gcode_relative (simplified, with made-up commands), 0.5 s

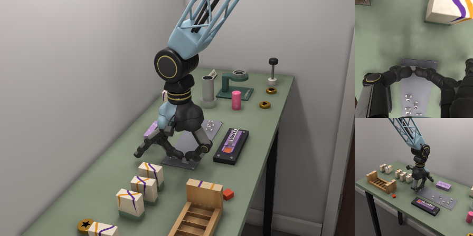R 697 -214 20, -1 0 -100, 97 -24 -1, 5, tips 0 -16 158, 30 123 158, 0 12 160, -30 124 158. Camera 563 624 606, 15 -87 -48, -99 -13 -7

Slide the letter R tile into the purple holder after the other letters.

G91 G1 X-3.2 Y-0.2 Z8.7 A0.0 B0.0 C0.0 S0.0
